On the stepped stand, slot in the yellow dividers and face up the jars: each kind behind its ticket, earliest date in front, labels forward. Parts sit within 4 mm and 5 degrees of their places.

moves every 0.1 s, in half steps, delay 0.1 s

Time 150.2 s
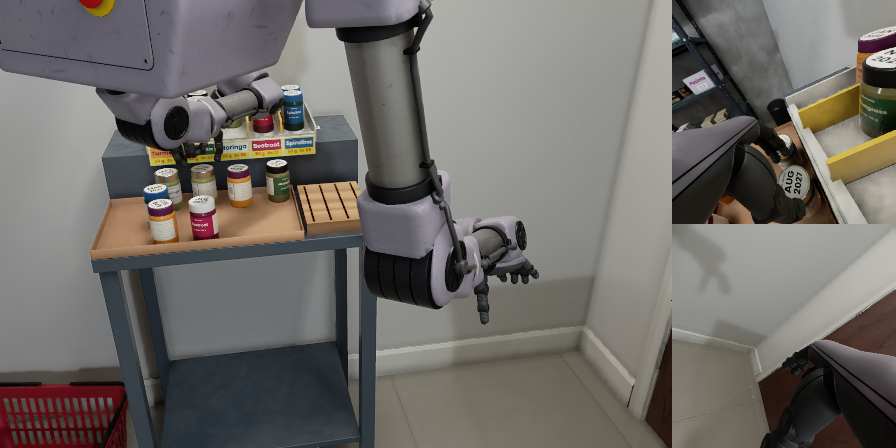C527 R572655481527596505555480581096t515488623i526605624m505606625r484606622l460602603e520580388 L424616563494597522597500526056t515489625i524418625m505418625r489460566l473463560e428569481

L496530502t500499500i500502500m500502500
L498534500t500495500i500505500m500505500
L500528500m500505500
L500516500t500496500i500505500m500505500
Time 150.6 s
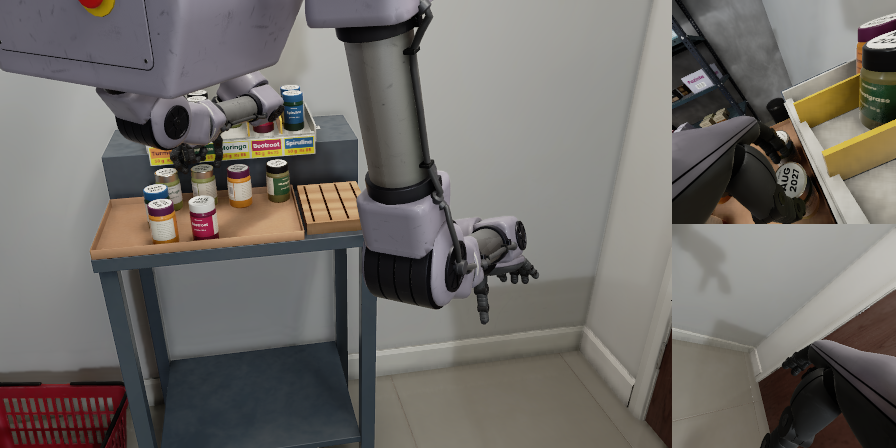C527 R572655481527596505555480581096t515488623i526605624m505606625r484606622l460602603e520580388 L423621563494597521597501526053t515487625i524420625m505420625r489460566l473463560e428569481

Lt500496500i500505500m500505500
Lt500500499i500501500m500501500
L500498500t501484497i500506499m500507498r500499499l500500499
L500484500t502468492i499513497m500513495r500500497l500500497
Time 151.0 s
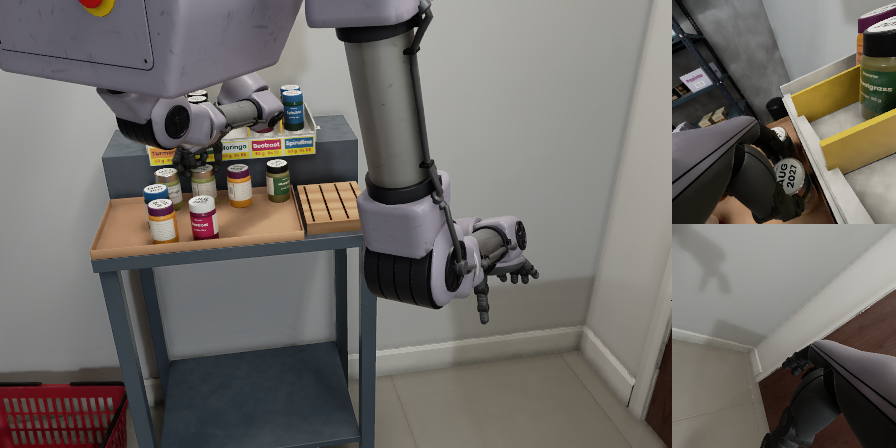C527 R572655481527596505555480581096t515488623i526605624m505606625r484606622l460602603e520580388 L423623563494597522597500526046t515485625i523424626m505425626r489460566l473463560e428569482

L500468500500502498500t503463489i499517496m500517494
L500456500500504498500t503469492i499515497m500515495r500500497l500500497
L500456498500508500500t503471493i499516497m500516496r500500497l500500498
L500456496500514502500t503475494i499513497m500513496l500500498
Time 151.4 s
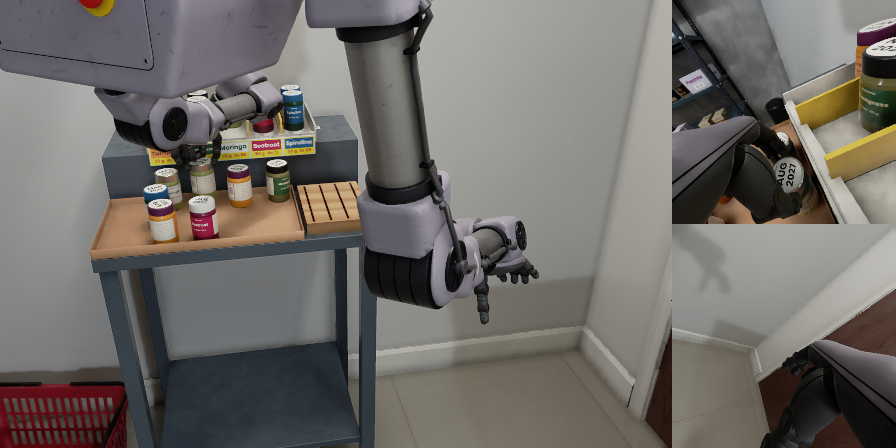C527 R572655481527596505555480581096t515488623i526605624m505606625r484606622l460602603e520580388 L423618563495597522597499525042t515482624i523425625m505425625r489460563l473463556e427569481

L500456496500522500500t502480496i499510498m500511497r500500497l500500498
L500454498500528500500t502485497i499507499m500508498l500499498
L498454498500532500500t501488498i500506499m500506498r500499497l500499498
L498454498500536500500t501490499i500505500m500505499l500499498
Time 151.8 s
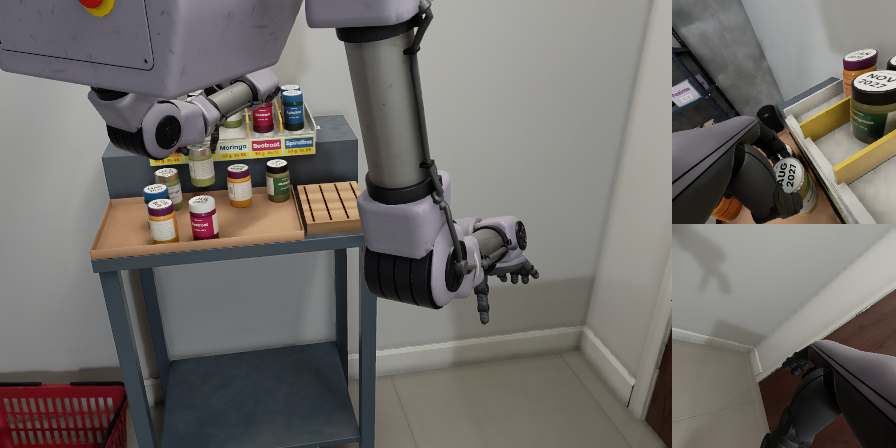C527 R572655481527596505555480581096t515488623i526605624m505606625r484606622l460602603e520580388 L424608562498597522599500510042t515483624i523425625m505425625r489460559l473462554e425572477

L498454496500538500500r500499498l500499498
L498454496500540500500t501486498i499507499m500507498r500499499
L498454496500540500500r500499499l500499499
L498454496500542500500r500498499l500499499
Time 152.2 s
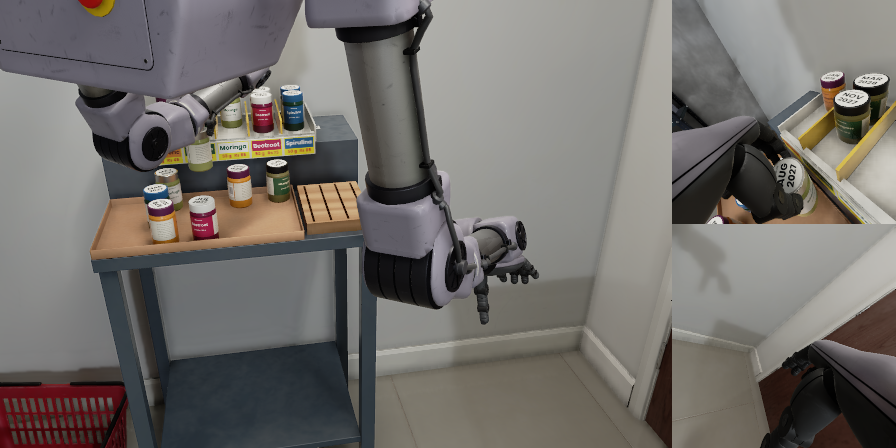C527 R572655481527596505555480581096t515488623i526605624m505606625r484606622l460602603e520580388 L423599561504597522599500484043t515483625i523425626m505425625r488459557l472461551e420574473

L498454498500540500500t501487498i500506499
L498454500500542500500
L500456504500540500500
L498460508500540500500
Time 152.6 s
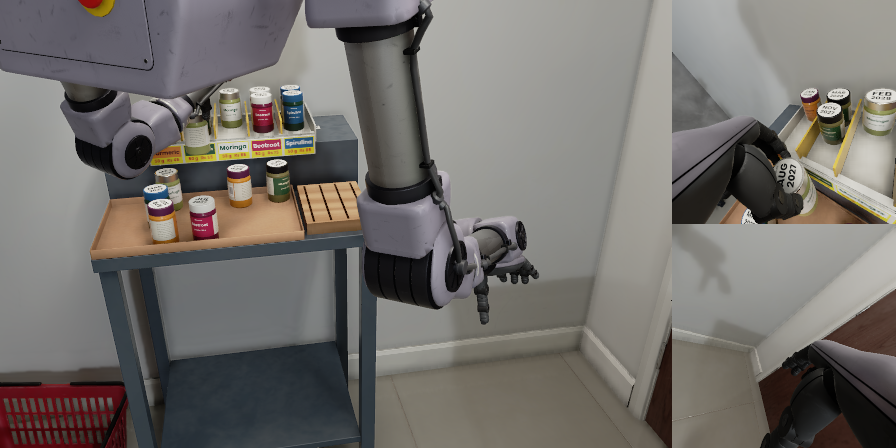C527 R572655481527596505555480581096t515488623i526605624m505606625r484606622l460602603e520580388 L423589561510597520590500455043t515483625i523425626m505425625r488457556l472460551e414576470

L500460512502542500500
L501464516502542500500
L501468520500540500500
L503472524500540500500
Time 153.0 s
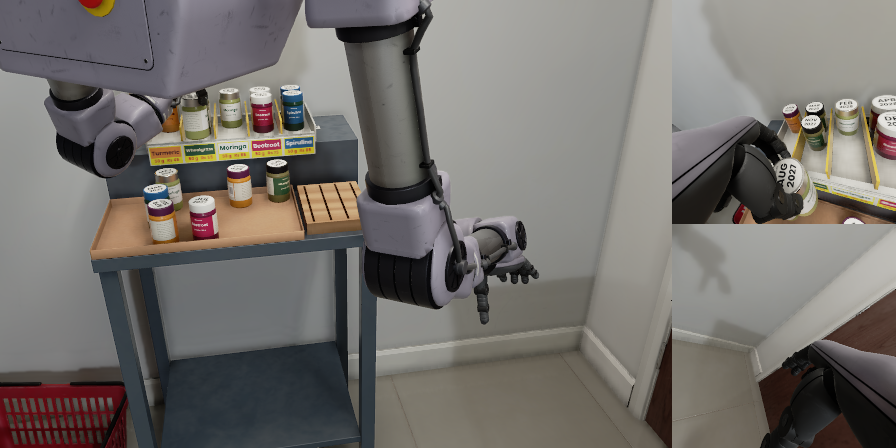C527 R572655481527596505555480581096t515488623i526605624m505606625r484606622l460602603e520580388 L424582563515597517573500432043t515483625i523425626m505425625r488457556l472460551e406575472

L505476528500540498500
L509482532500542498500
L509486536500542500500
L512492540500540500500
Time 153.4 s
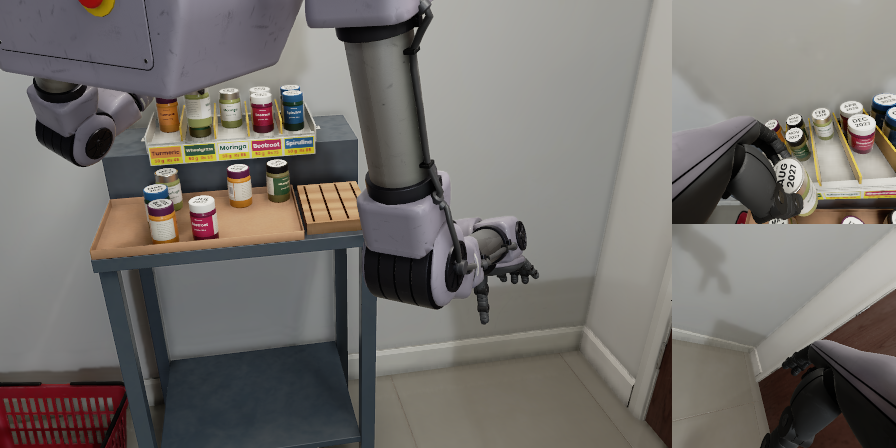C527 R572655481527596505555480581096t515488623i526605624m505606625r484606622l460602603e520580388 L425577568520597511550500413043t515483625i523425626m505425625r488457556l472460551e397572477

L512496542500540498500
L514496543502540498500
L514496545502542500500
L516498547502542500500
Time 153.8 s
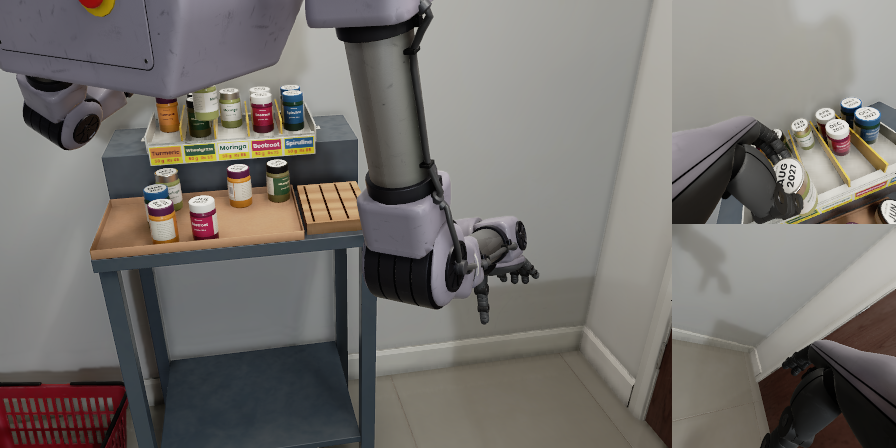C527 R572655481527596505555480581096t515488623i526605624m505606625r484606622l460602603e520580388 L427576576522597505523499403043t515483625i523425626m505425625r488457556l472460551e391567484

L516498547500540500500
L516498545500540498500
L516498545500540498500
L516500543502540500500
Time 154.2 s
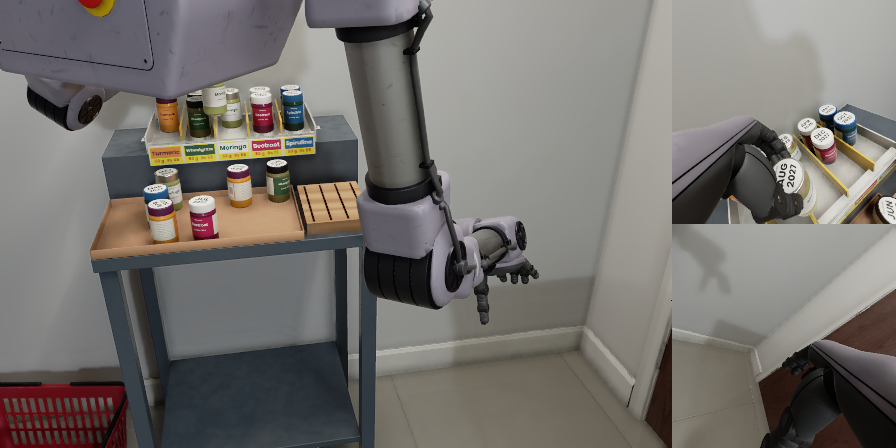C527 R572655481527596505555480581096t515488623i526605624m505606625r484606622l460602603e520580388 L431575586522597498493499400043t515483625i523425626m505425625r488457556l472460551e391561492

L518502543502540500500
L518506537502540500500
L517512533500542500500
L513520527500542500500
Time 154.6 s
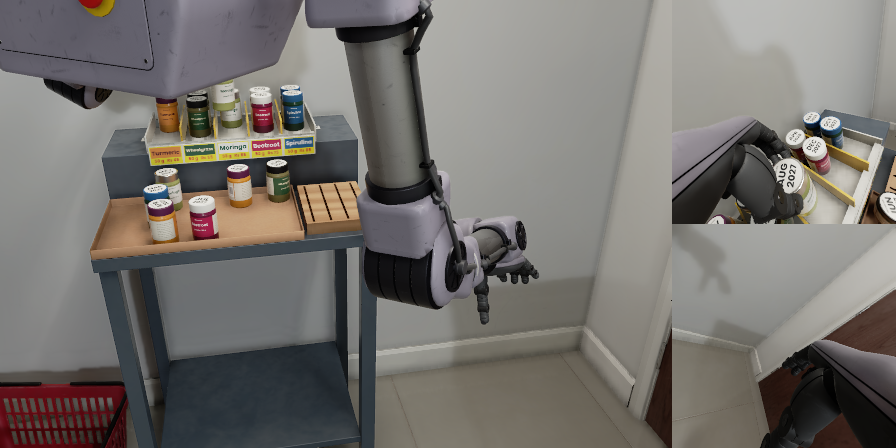C527 R572655481527596505555480581096t515488623i526605624m505606625r484606622l460602603e520580388 L434576594521597492465500406043t515483625i523425626m505425625r488457556l472460551e395554500

L507528520500540500500
L501536514502538500500
L498540508502536500500
L500540506500530500500
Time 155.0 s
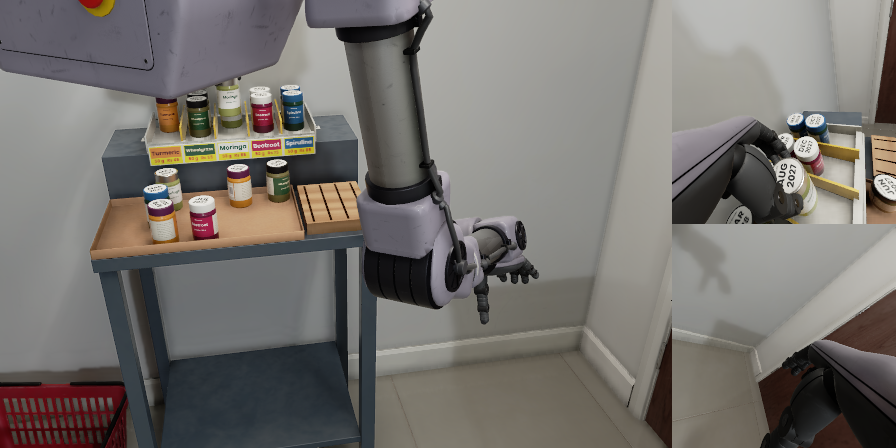C527 R572655481527596505555480581096t515488623i526605624m505606625r484606622l460602603e520580388 L436582598518597486440500420043t515483625i523425626m505425625r488457556l472460551e401547507

L500534504500526500500
L500520502
hold
hold
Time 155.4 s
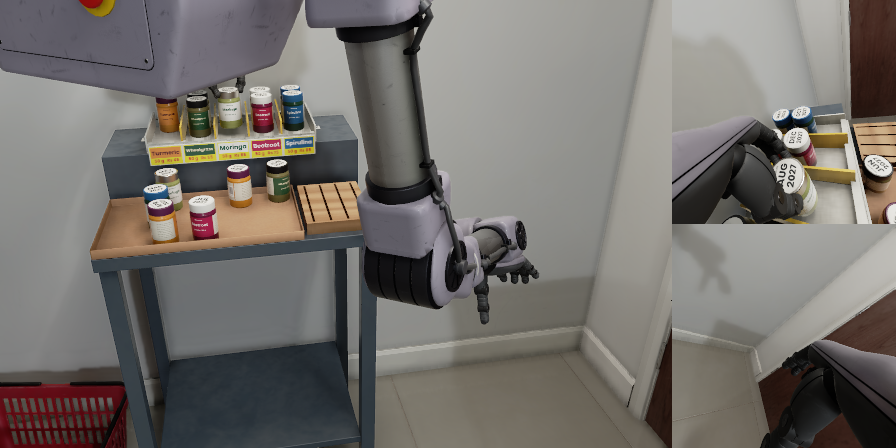C527 R572655481527596505555480581096t515488623i526605624m505606625r484606622l460602603e520580388 L436588599516597483427500432043t515483625i523425626m505425625r488457556l472460551e405542512

hold
L500508508500502500500
L500516512500506502500
L502516510
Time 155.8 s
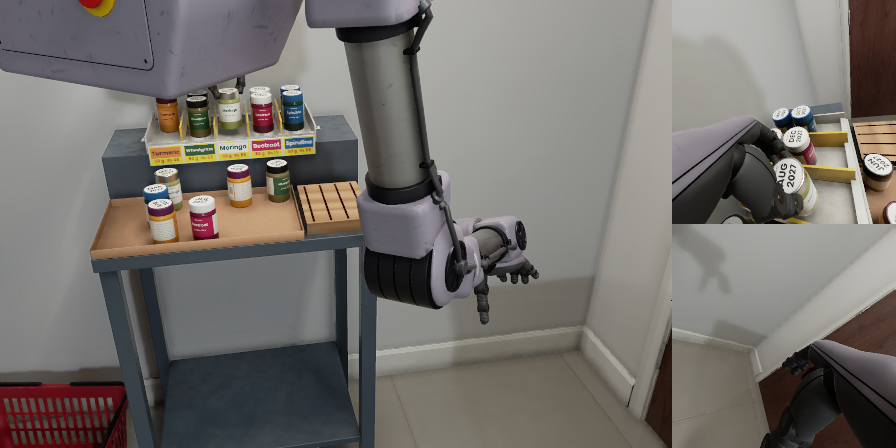C527 R572655481527596505555480581096t515488623i526605624m505606625r484606622l460602603e520580388 L435590599516597483426500432043t515483625i523425626m505425625r488457556l472460551e405541512

L502512504t501490498i500505499m500505499
L498512500t500497500i500502500m500502500
L498508500t500501500i500499500m500499500
L500504502
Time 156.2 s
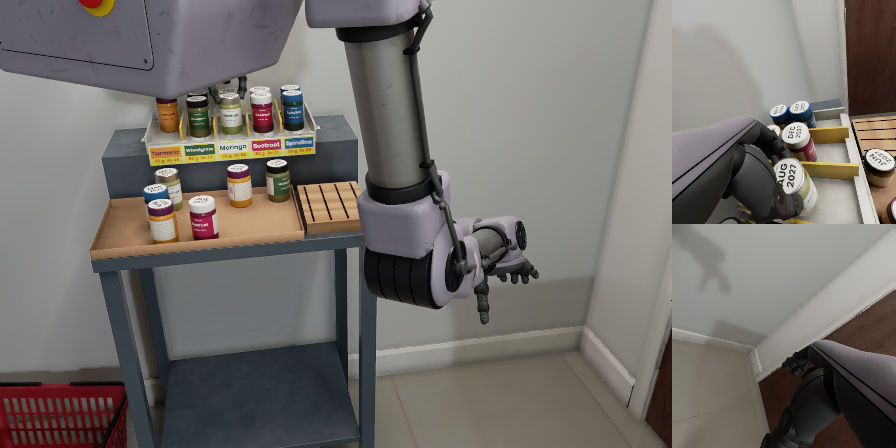C527 R572655481527596505555480581096t515488623i526605624m505606625r484606622l460602603e520580388 L436593600514597483425499434044t515484624i523425625m505425625r488457556l472460551e408538514

Li500499500m500499500
L500500500t500501500i500499500m500499500
L500498500t500503500i500497500m500497500
L500488500t500506500i501494500m500494500r500501503l500501502
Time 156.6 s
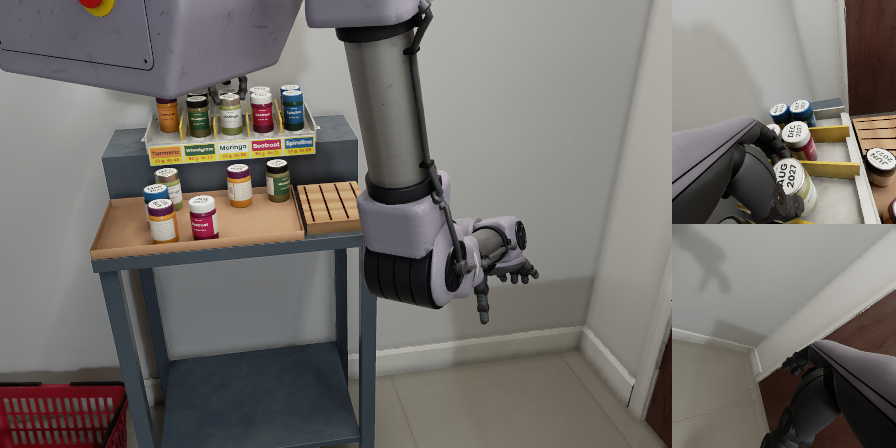C527 R572655481527596505555480581096t515488623i526605624m505606625r484606622l460602603e520580388 L436593600514597483425500434047t515486625i523423626m505423625r488457556l472460551e408538514

L500476498t500503500m500495500r500503506l500501504
L504472488502506500500r500503507l500501505
L509474472504514500500t500499500r500501506l500501505
L512486449504520502500r500500504l500501504
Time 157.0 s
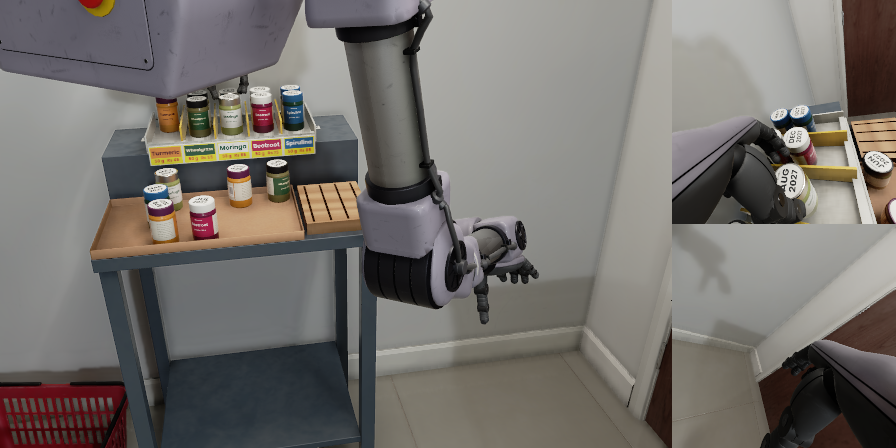C527 R572655481527596505555480581096t515488623i526605624m505606625r484606622l460602603e520580388 L436588599514598484423500436056t515489625i524418626m505418625r489460562l473461555e407539513

L507500430504526502500r500500503l500501503
L502514410506532502500l500501502
L496524400506534502500
L496534390506536504500l500500501
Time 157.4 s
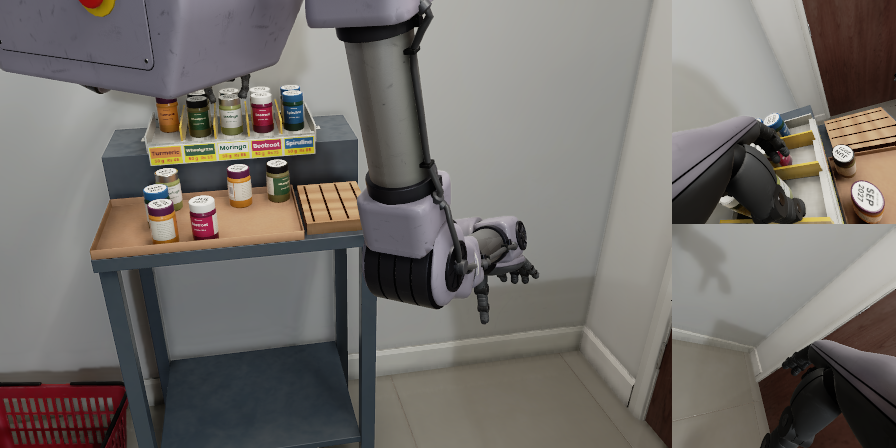C527 R572655481527596505555480581096t515488623i526605624m505606625r484606622l460602603e520580388 L437589584509599486412501452056t515489625i524418626m505418625r489460566l473463559e398550504

L493538388506538504500
L493542388506540502500
L490544392506540502500
L490548392506540500500
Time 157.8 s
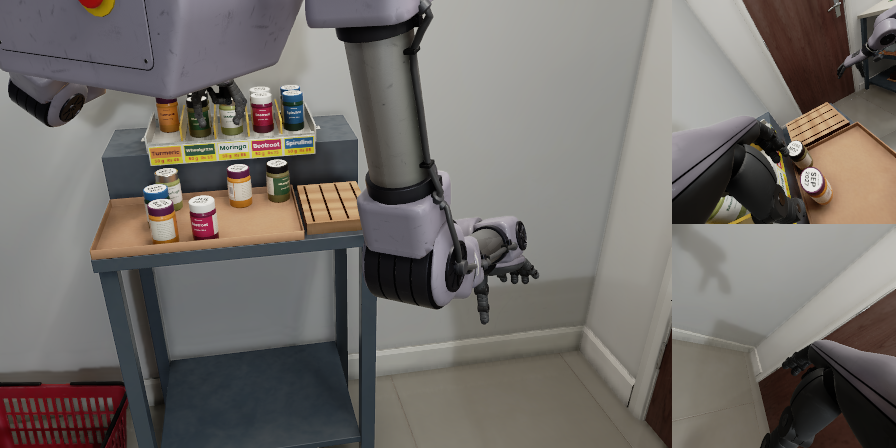C527 R572655481527596505555480581096t515488623i526605624m505606625r484606622l460602603e520580388 L436597561503599490403500477056t515489625i524418626m505418625r489460566l473462560e384560490

L490550390508542500500
L490550394508538500500
L490550396506536500500
L490548400506532500500
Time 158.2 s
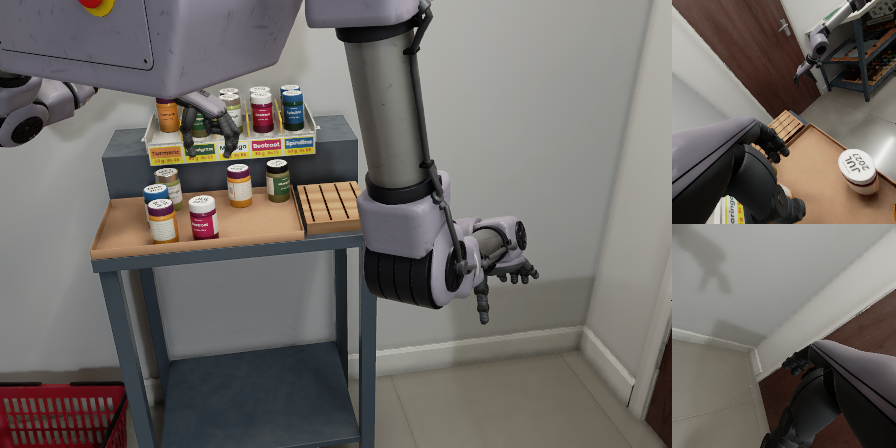C527 R572655481527596505555480581096t515488623i526605624m505606625r484606622l460602603e520580388 L434607539500600496400500505056t515489625i524418626m505418625r489460566l473462560e373563477

L490544412506528500500
L491538426504524500500
L494528446502518498500
L497516470
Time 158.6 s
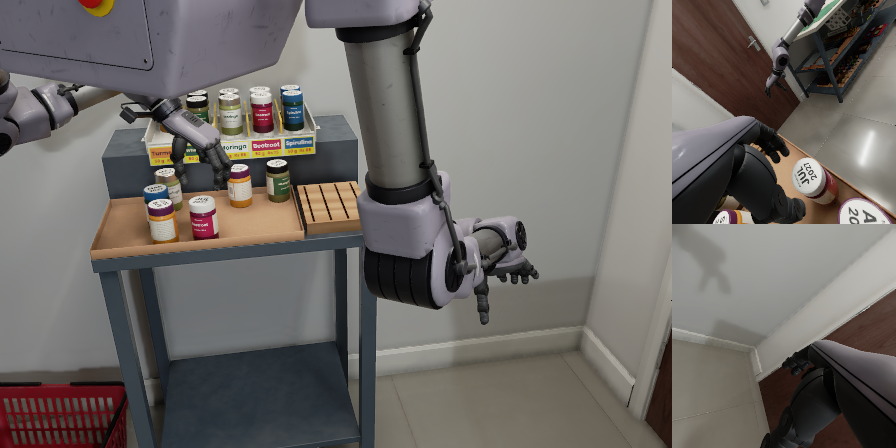C527 R572655481527596505555480581096t515488623i526605624m505606625r484606622l460602603e520580388 L432615523500600500403500523056t515489625i524418626m505418625r489460566l473462560e367565464

L500506490500504500500
L500500500
hold
L500502500
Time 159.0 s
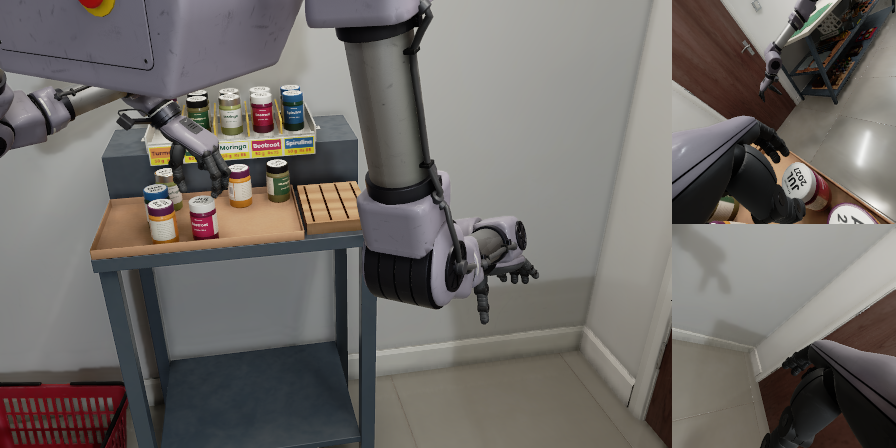C527 R572655481527596505555480581096t515488623i526605624m505606625r484606622l460602603e520580388 L432616520500600500404500526056t515489625i524418626m505418625r489460566l473462560e366566462

L500516500
L502528500t500499500i500501500m500502500
L502534500t500495500i500505500m500505500
L502528498
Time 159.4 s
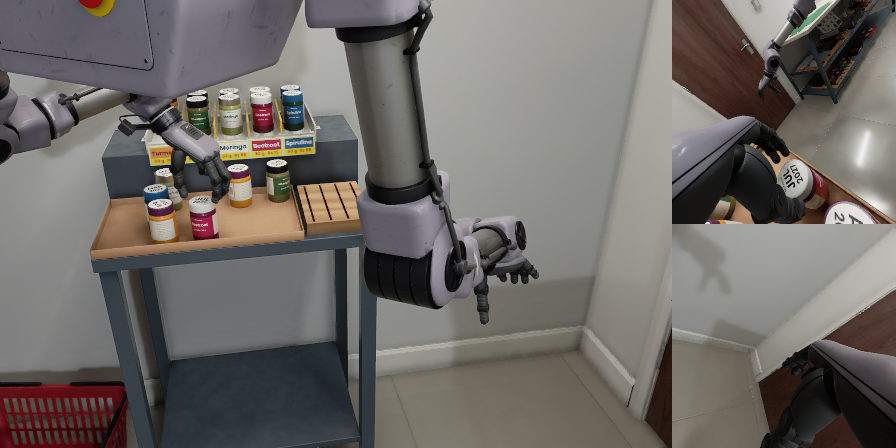C527 R572655481527596505555480581096t515488623i526605624m505606625r484606622l460602603e520580388 L432620520500600500404500526055t515488625i524418626m505419625r489460566l473462560e368567461

L500516500t500495500i500505500m500505500
L500506500t500496500i500505500m500504500
Lt500501500i500501500m500501500
L500498500t501485497i499507498m500506498r500500499l500500499
L500484500t502470492i499514497m500513496r500500497l500500497
